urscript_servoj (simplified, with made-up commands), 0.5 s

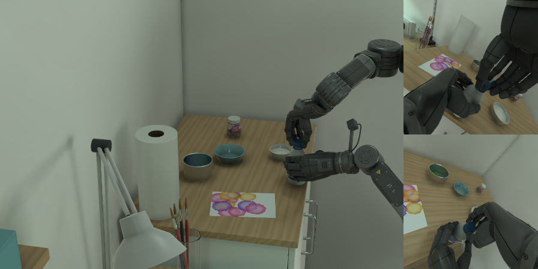R joints 94 2 -91 71 56 -102 108, 569 -4 128, 1 0 -100, 73 -69 1, 19, tips 8 31 123, 23 64 125, 4 66 126, -12 59 122, -27 62 109. L joints 28 13 -43 104 -17 -54 120, 571 -2 77, 59 -71 -37, -78 -63 -3, 42, tips 15 -13 124, 21 -69 126, 5 -71 125, -12 -69 121, -28 -65 109. Torso joints 297. Camera 462 1699 972, 20 -88 -44, -98 -22 -1
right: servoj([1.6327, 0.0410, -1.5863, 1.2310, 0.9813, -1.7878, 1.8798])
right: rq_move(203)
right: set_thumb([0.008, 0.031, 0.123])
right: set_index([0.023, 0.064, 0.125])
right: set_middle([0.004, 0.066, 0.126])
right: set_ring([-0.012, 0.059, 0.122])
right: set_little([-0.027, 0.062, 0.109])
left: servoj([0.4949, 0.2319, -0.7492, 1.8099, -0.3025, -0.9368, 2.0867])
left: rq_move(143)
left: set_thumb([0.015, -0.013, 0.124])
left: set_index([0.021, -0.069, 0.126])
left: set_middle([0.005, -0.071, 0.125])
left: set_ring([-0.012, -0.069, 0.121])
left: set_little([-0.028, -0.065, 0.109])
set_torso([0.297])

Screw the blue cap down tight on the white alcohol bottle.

right: servoj([1.6441, -0.0231, -1.5914, 1.1151, 1.0256, -1.8543, 1.9778])
right: rq_move(242)
right: set_thumb([0.029, 0.067, 0.105])
right: set_index([0.020, 0.044, 0.117])
right: set_middle([0.005, 0.050, 0.119])
left: servoj([0.4967, 0.2274, -0.7476, 1.8142, -0.3086, -0.9515, 2.0862])
left: rq_move(181)
left: set_thumb([0.017, -0.049, 0.116])
left: set_index([0.020, -0.050, 0.120])
left: set_middle([0.005, -0.059, 0.121])
left: set_ring([-0.013, -0.063, 0.119])
set_torso([0.294])
